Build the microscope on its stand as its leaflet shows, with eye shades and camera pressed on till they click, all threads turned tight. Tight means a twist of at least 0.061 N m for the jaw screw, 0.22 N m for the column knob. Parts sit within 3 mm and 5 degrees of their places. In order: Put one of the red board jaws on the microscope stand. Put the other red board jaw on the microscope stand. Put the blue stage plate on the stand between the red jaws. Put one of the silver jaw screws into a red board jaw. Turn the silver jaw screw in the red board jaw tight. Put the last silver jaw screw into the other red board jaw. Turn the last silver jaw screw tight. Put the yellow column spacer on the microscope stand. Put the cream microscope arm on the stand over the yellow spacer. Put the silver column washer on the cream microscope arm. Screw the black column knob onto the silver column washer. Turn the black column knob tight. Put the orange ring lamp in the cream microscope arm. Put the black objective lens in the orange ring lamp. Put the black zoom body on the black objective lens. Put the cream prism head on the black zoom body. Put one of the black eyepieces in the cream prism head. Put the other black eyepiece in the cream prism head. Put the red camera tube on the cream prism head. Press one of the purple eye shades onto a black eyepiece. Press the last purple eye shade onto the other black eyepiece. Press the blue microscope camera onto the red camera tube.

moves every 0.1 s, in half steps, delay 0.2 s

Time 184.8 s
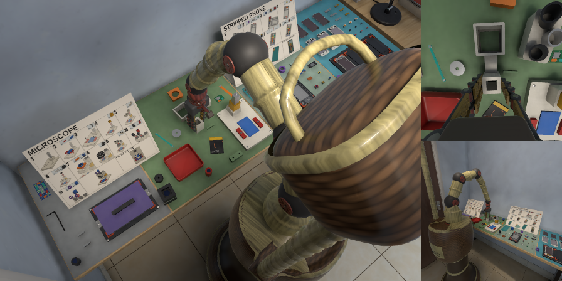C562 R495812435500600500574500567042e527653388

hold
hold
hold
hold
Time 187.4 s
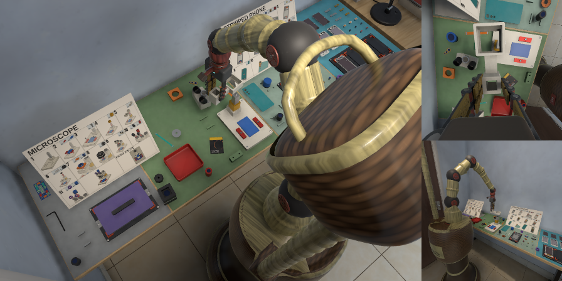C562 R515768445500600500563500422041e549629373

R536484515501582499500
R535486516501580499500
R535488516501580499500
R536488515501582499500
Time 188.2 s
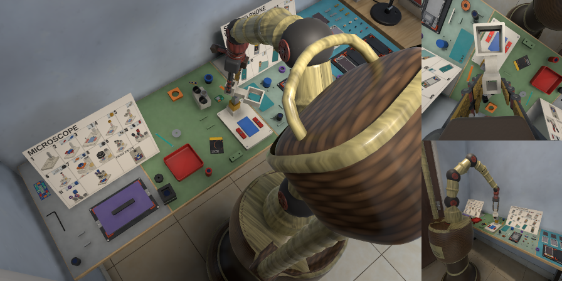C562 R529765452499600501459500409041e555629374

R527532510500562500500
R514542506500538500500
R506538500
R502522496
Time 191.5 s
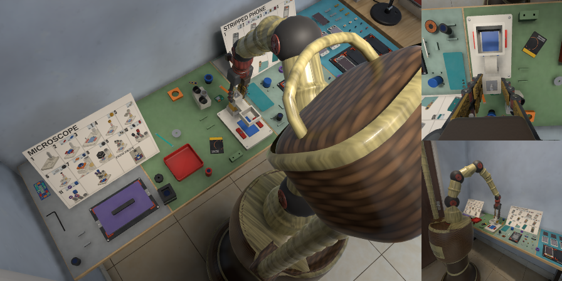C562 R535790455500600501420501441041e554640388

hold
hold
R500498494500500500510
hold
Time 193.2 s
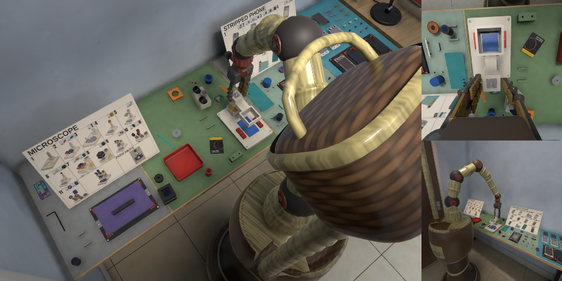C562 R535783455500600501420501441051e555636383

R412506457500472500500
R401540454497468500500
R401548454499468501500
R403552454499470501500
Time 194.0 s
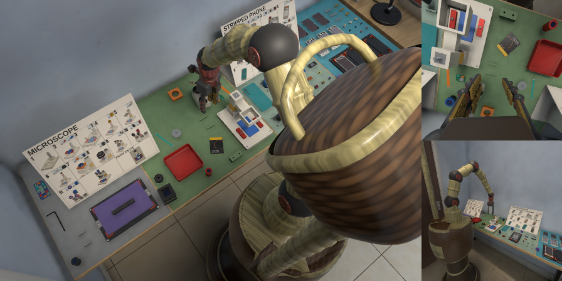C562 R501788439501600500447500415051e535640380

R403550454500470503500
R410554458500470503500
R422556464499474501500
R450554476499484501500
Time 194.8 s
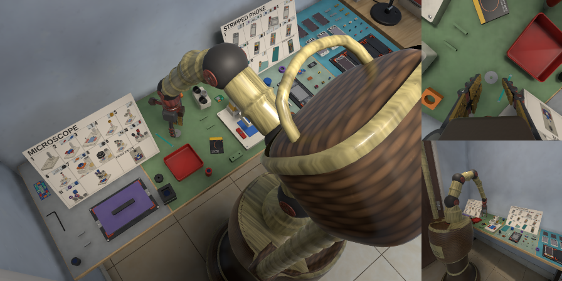C562 R471810425501600500477501403051e515655381

hold
hold
hold
hold
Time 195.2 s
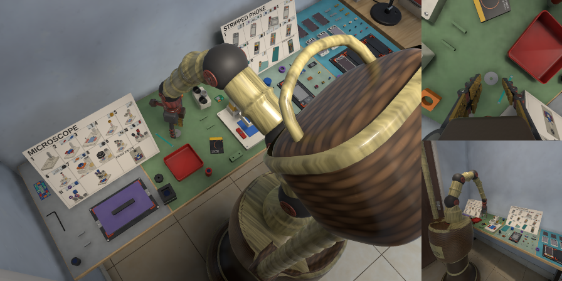C562 R471811425500600500477500403051e515655381

R503498503
hold
hold
hold
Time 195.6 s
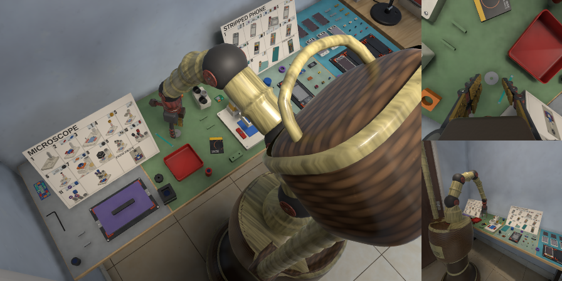C562 R471811426500600500477500403051e515656381

R504510499
R504522499
R504528499
R501520501
R503510500
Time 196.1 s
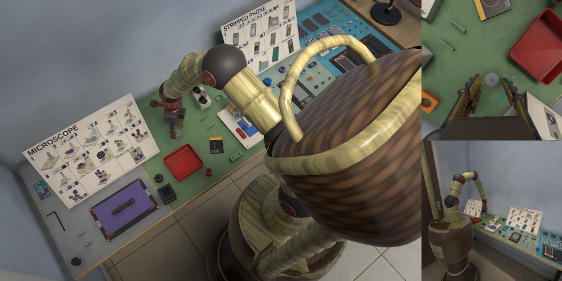C562 R472814426500600500477500403051e514658383

hold
hold
hold
hold
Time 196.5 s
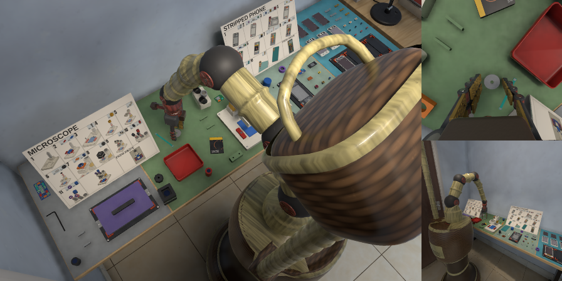C562 R472817426500600500477500403051e513659383

R501496499500500500460
R501496499500500500460
R501496499500500500460
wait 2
R503496500500500500460
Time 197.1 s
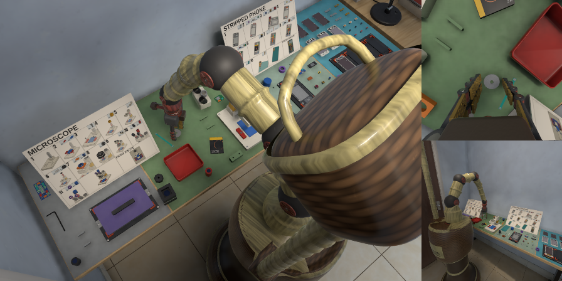C562 R472816426500600500477500403049e513659383

R503496500500500500461
hold
hold
hold
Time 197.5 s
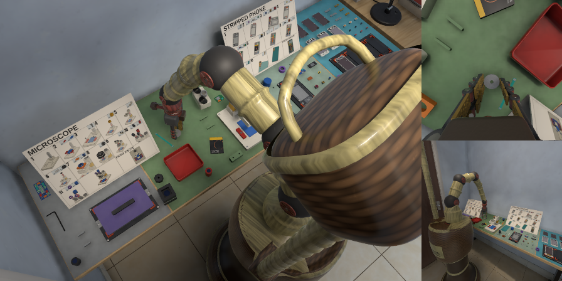C562 R472816426500600500477500403038e513659383

hold
hold
hold
hold
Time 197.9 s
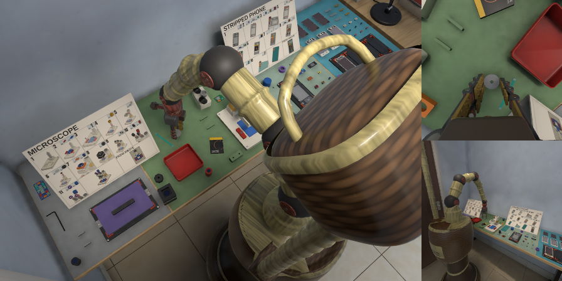C562 R472816426500600500477500403038e513659383

R504472502
R511444503500496500500
R536420515500486500500
R566416525500476500500
R587422539500468500500
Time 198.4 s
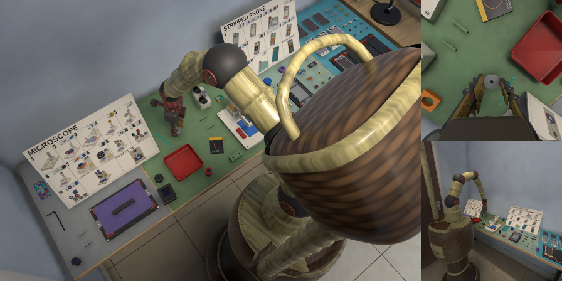C562 R473810426500600501479501402038e515656382

R598436545499462499500
R604446548499460499500
R605448549499460499500
R605446549501460499500
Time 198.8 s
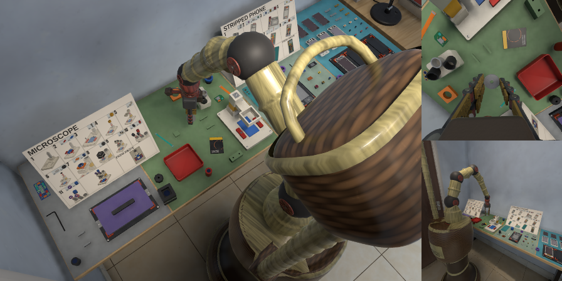C562 R493794436499600500506500400038e532643380

R607446545500458497500
R607446545500458497500
R605448546500460497500
R602450546501460499500
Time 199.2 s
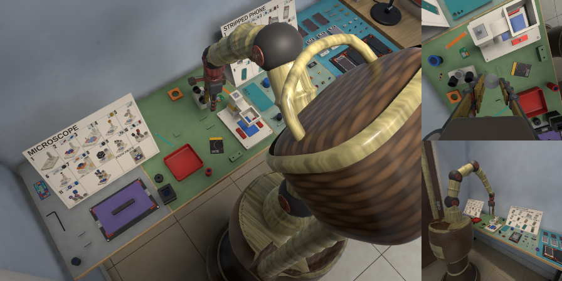C562 R514783446499600500534500406038e546636380

R597456543501462499500
R573482533500472497500
R545508518500482497500
R517516506
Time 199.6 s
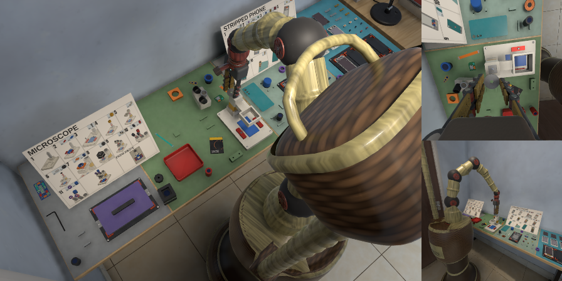C562 R534775455499600500556501417038e555634380

hold
hold
hold
hold
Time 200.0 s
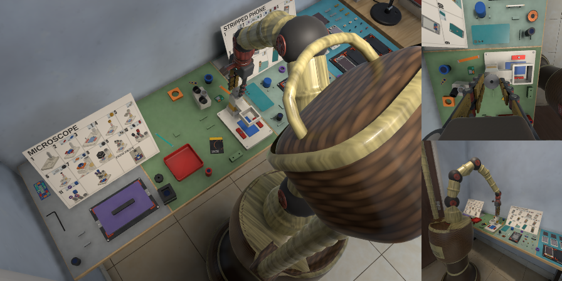C562 R535778456500600501560500420038e556635382

hold
hold
R499496496
hold
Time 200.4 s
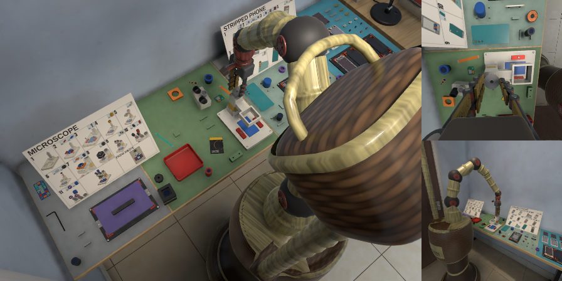C562 R536778456500600501559500420038e556635382

hold
hold
R500500497
R500504497
R500506497
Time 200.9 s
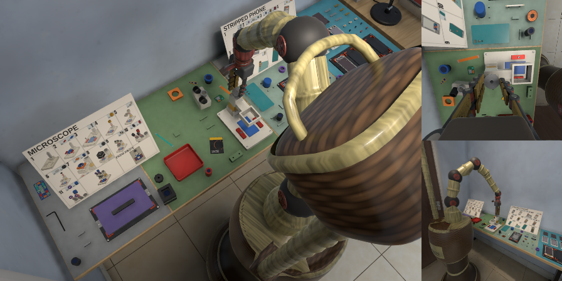C562 R535778455500600501559500420038e556635382

R500504497
R500502497
R500504497
hold
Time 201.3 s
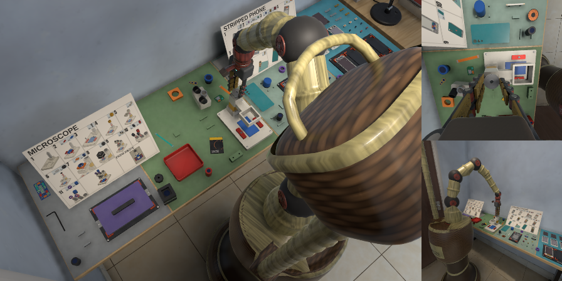C562 R535780455500600500559500420038e555636383

hold
hold
hold
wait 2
R500494497
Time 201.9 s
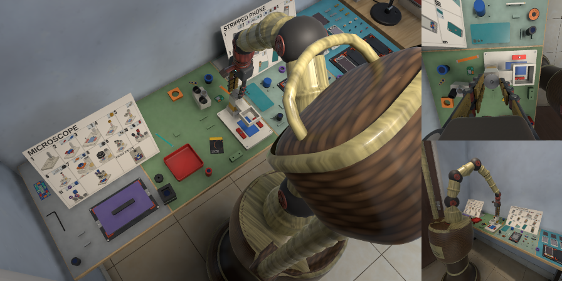C562 R535780455500600501559500420038e555636383

hold
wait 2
R500506497
R500514497
R500516497
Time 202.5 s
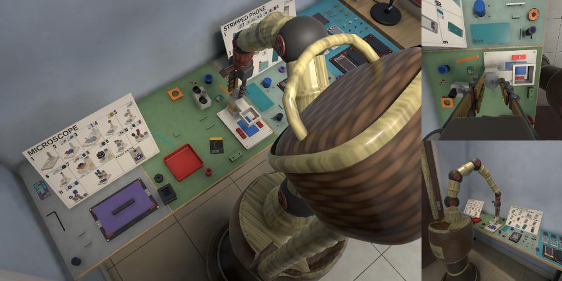C562 R535780455500600501559500420038e555636383

R500510497
hold
hold
hold
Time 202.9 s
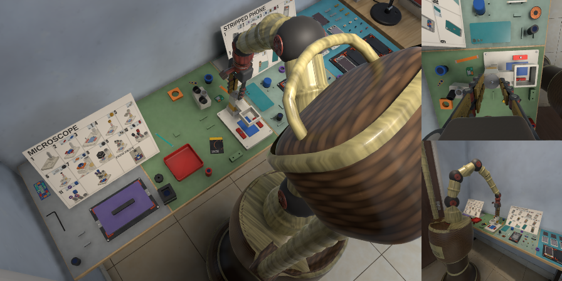C562 R535783456500600500559500420038e555637385

hold
R500496497500500500511
hold
hold
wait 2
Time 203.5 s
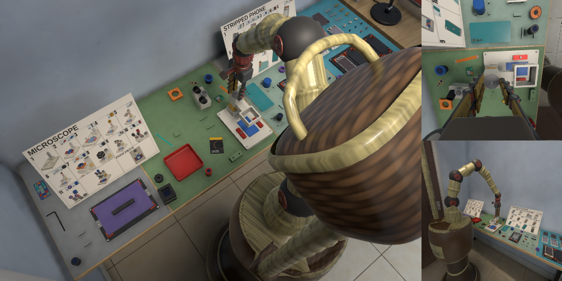C562 R535783455500600501559500420039e555637385

hold
hold
hold
R493476490500490500500
R486458480500476500500
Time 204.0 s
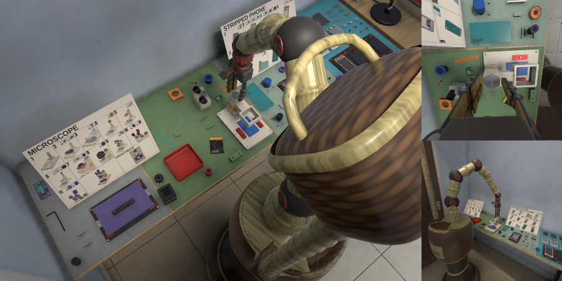C562 R535783455500600501559500420049e555637385

R470460465501452501500
R459482451500432500500
R452502447500420500500
R450512448500416500500
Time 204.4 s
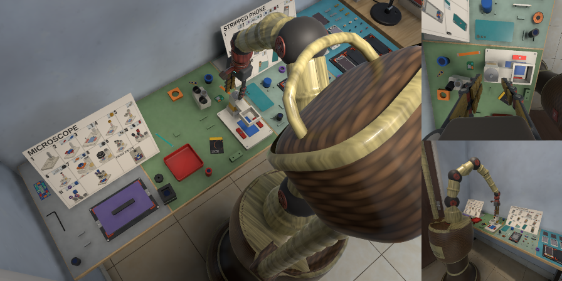C562 R531778451500600501577501436049e554633378

R452516447500418500500
R453514445500418500500
R453514445499418501500
R452514447499418501500
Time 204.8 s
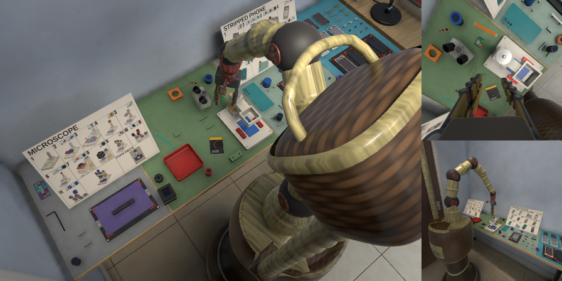C562 R521781440500600501599500489049e549633374

R452514447500418500500
R453514448500418500500
R453514448499418501500
R453516448499418501500
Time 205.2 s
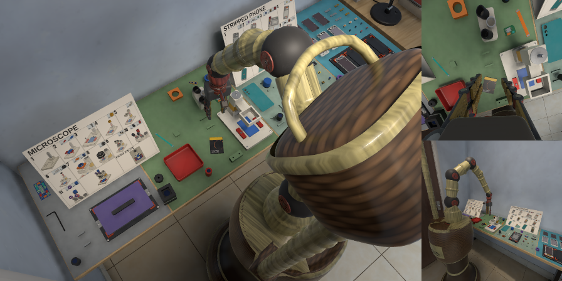C562 R512784431500600501592500540049e545633372

R453516448500418500500
R452514447500418500500
R452514447499418501500
R453516448499418501500
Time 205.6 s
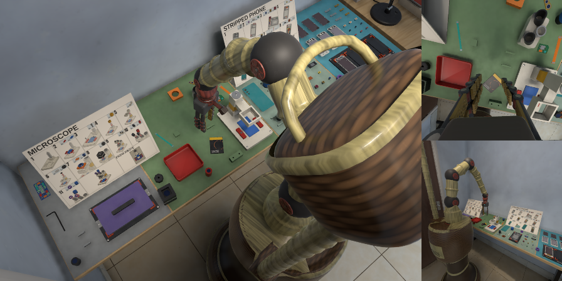C562 R501788419501600501548499588049e538634367

R454516449499418501500
R454514449499418501500
R453514448499418501500
R453514448500418503500
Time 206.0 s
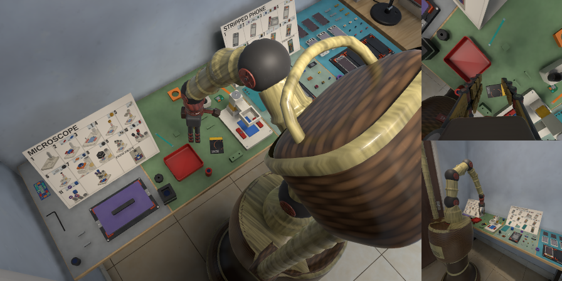C562 R490792408501600500491500600049e531636364

R454514449500418503500
R454514449499418501500
R454516449499418501500
R453516451499418501500
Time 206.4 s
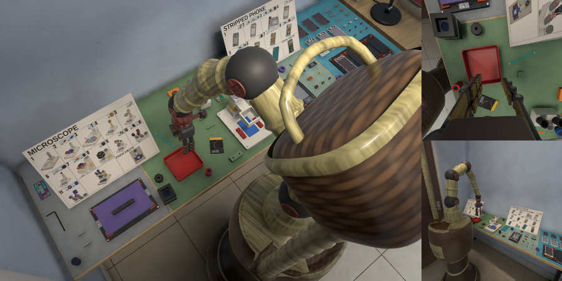C562 R480795398500600501437499578049e524638360

R454514449499418501500
R454514449499418501500
R454514449499418501500
R454514449499418501500
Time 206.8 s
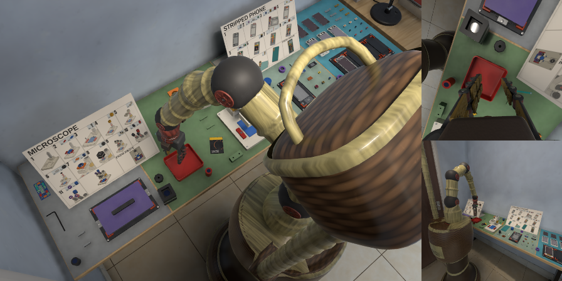C562 R470799387500600500404500529049e517641356

R454518449499418501500
R454522452500422503500
R470532463500442503500
R482534478499466501500
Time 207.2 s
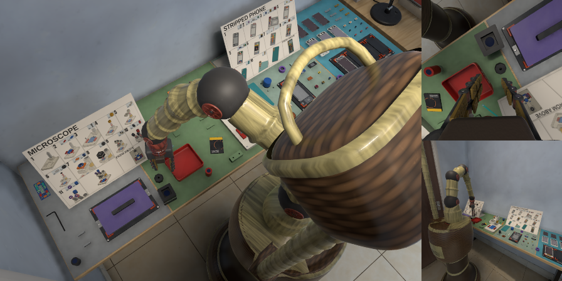C562 R460803376501600500404501471049e510645352

R497524491499484501500
hold
hold
R503496500
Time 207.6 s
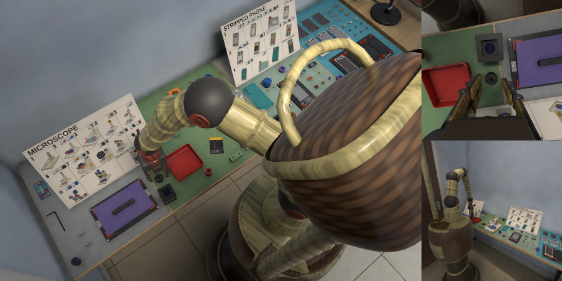C562 R456809372500600500413500450049e506649352

hold
hold
R503498503
hold
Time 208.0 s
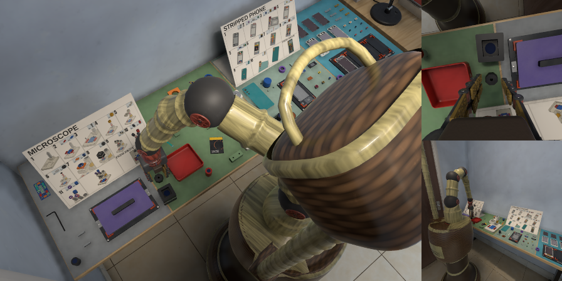C562 R456809372500600500413500450049e506649352

hold
R503498500
hold
hold
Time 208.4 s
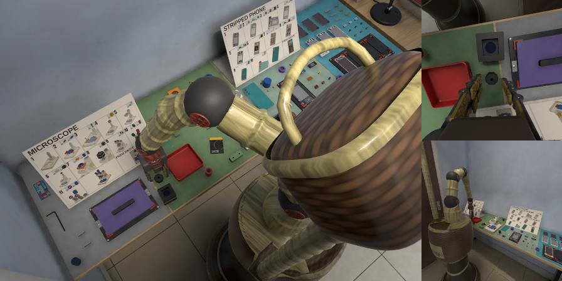C562 R456809373500600500413500450049e506649352

R503510500500498500500
R503524500
R501532499500498500500
R500524500
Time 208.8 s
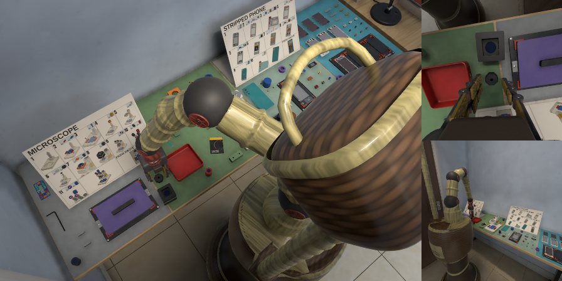C562 R457812373500600500414500450049e504651353

R503512500
R503500500
hold
hold
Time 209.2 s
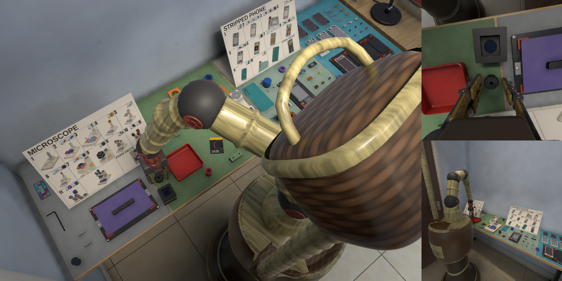C562 R456816373500600500414500449049e502653353

hold
hold
R503496500500500500460
R503496500500500500460
R503496500500500500460
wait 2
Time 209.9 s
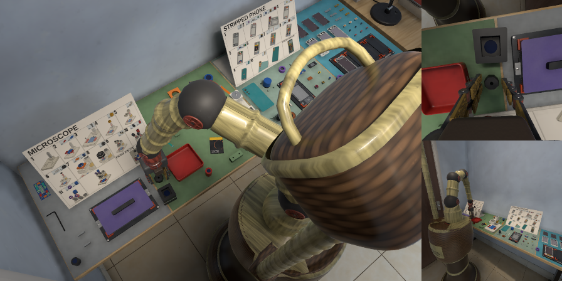C562 R456816373500600500414500449049e502653353

R503498500500500500460
R503498500500500500461
hold
hold
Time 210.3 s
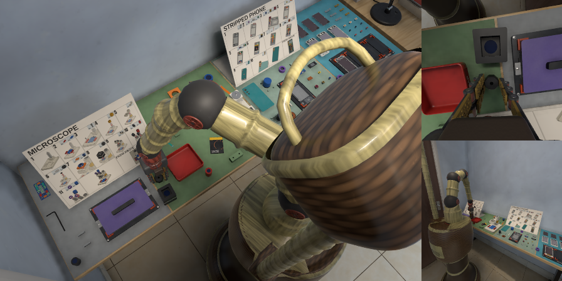C562 R456816373500600500414500449033e502653353

hold
hold
hold
hold
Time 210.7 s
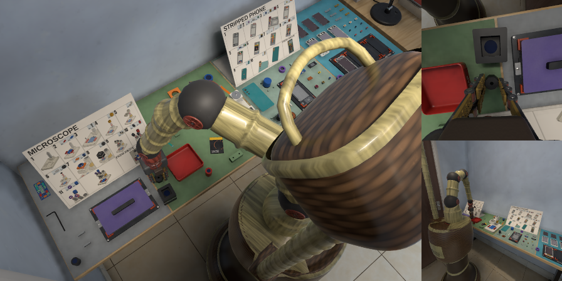C562 R456816373500600500414500449032e502653353

hold
R504472502
R508448506500502500500
R524426525500504500500
R547424543500508500500
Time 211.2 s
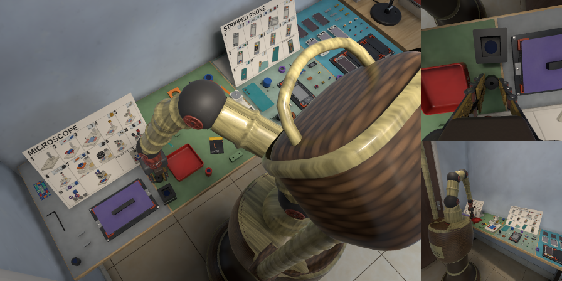C562 R456813373500600500414500449032e505650352

R562430565500510500500
R572444575500512500500
R577458581500514497500
R580464581500514497500
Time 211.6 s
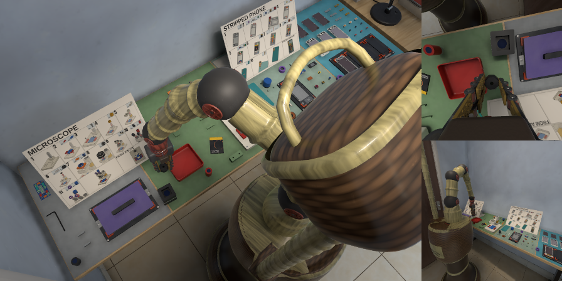C562 R466799383499600500411499454032e518640356

R580466581501514499500
R582466582501514499500
R582466582501514499500
R582466582501514499500
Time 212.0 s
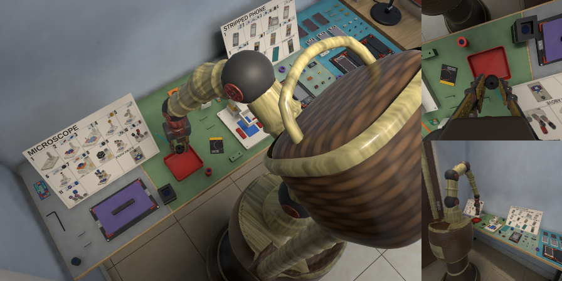C562 R479793397499600500407499462032e527636360

R582468582501514499500
R582468582503514497500
R580466584503514497500
R580466584501514499500
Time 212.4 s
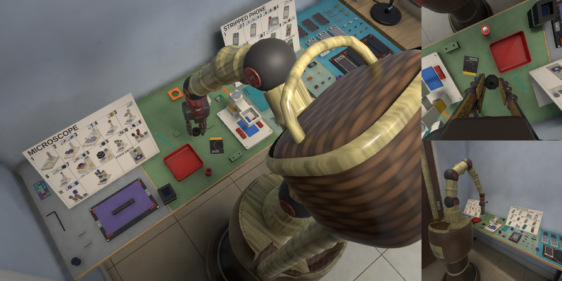C562 R498786416499600500404499473032e540632366

R580466584501514499500
R582466582500514497500
R580466581500514497500
R579468582501514499500
